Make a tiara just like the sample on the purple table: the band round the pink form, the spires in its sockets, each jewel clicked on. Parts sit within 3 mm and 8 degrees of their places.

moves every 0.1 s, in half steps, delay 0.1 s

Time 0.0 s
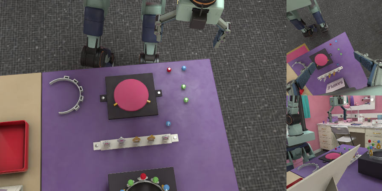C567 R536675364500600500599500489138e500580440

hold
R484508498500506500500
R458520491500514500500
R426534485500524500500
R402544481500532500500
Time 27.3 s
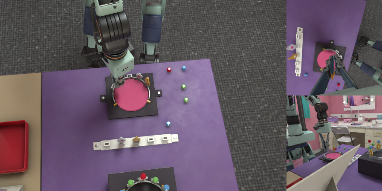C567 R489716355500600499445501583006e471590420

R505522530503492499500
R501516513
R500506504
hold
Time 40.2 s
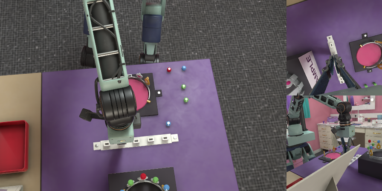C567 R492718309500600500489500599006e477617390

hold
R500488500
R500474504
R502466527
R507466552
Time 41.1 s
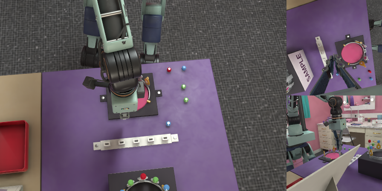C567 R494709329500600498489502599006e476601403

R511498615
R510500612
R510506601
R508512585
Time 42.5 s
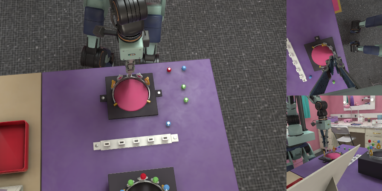C567 R498713364500600500489500599006e480584428

R500508500500500500500
R500510500
R499510502
R500508500
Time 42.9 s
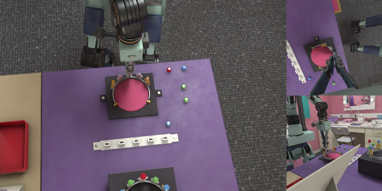C567 R498714364500600500489500599006e479585426

R500508500
R500508500
R500508500
hold
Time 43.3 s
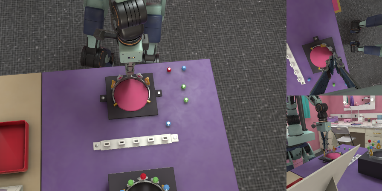C567 R498716364500600500489500599006e479586425

hold
hold
R500500500500500500518
hold
hold
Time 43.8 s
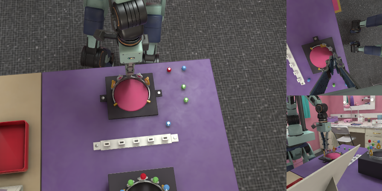C567 R498717364500600500489500599006e479586425

hold
hold
hold
hold
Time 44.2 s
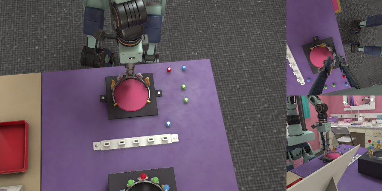C567 R498717364500600500489500599024e479586425

hold
R506470500500504500500
R518444503500510500503
R549444512500532500500
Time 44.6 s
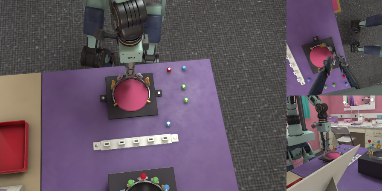C567 R498715364500600500490500600024e479585426

R581466518500554500505
R600492519500564500500
R603514523500566500500
R599532521501564498500
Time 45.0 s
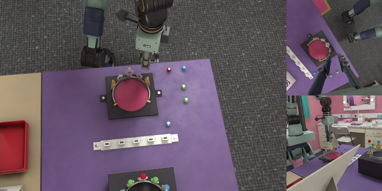C567 R514707368500600500525501597029e487582432

R598542520501564498500
R594550519501562498500
R586554518501556498503
R557548513501538498500
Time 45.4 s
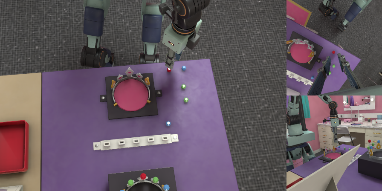C567 R535715372499600500567500574029e497586424

R532538507498522499500
R514522503498510499500
hold
hold
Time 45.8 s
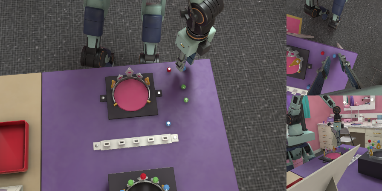C567 R544724374499600500580501560032e504590418

hold
hold
hold
R501506498
R503514499
